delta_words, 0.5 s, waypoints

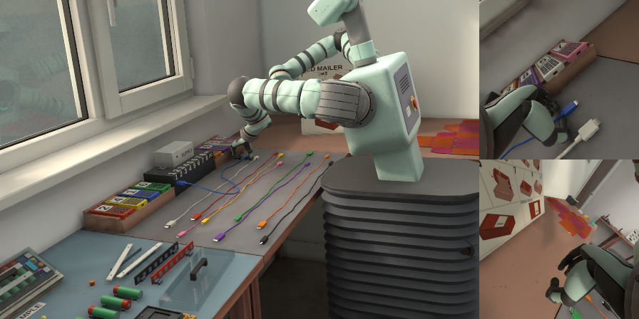R 229 471 1935, 4 98 17, 97 1 -26, 9, tips 14 24 90, 15 55 92, 5 37 62. L -34 576 1812, 10 98 15, 88 -1 -48, 9, tips 14 -24 90, 15 -55 91, 6 -36 63. Base. Camera 573, -2 30 95, 100 8 0

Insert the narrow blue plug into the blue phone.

R right 0 tipnear 1 close 1t500501499i500500500m500500500 L right 1 down 2 tipaway 0 close 8t503473483i505526483m500500497 B500500500
